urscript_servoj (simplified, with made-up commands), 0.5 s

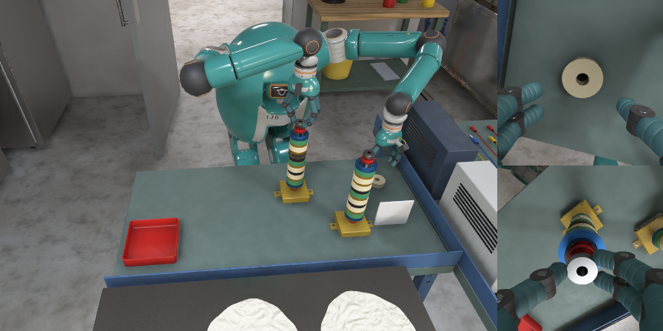R joints 118 53 -62 105 -68 104 -139, 412 -73 300, 0 -1 -100, 75 66 -1, 22, tips 0 -20 145, 12 19 147, -12 20 147. L joints 105 73 -92 112 -85 73 -30, 461 228 85, 0 0 -100, 1 -100 0, 68, tips 0 43 145, 12 -42 147, -12 -42 147. Torso joints 438. Base. Camera 1254 -534 913, -73 26 -64, 34 94 -1
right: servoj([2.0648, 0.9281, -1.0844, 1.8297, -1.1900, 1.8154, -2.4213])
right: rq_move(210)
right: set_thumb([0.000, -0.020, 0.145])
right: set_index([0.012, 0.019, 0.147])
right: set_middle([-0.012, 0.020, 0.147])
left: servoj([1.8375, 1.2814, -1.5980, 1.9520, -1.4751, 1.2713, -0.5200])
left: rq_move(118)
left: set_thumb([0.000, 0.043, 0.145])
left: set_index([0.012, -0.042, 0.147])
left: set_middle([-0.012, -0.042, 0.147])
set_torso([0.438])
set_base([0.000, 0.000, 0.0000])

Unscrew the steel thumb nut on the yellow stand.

right: servoj([2.0684, 0.9279, -1.0846, 1.8258, -1.1867, 1.8182, -2.4141])
right: rq_move(190)
right: set_thumb([0.000, -0.025, 0.145])
right: set_index([0.012, 0.024, 0.147])
right: set_middle([-0.012, 0.024, 0.147])
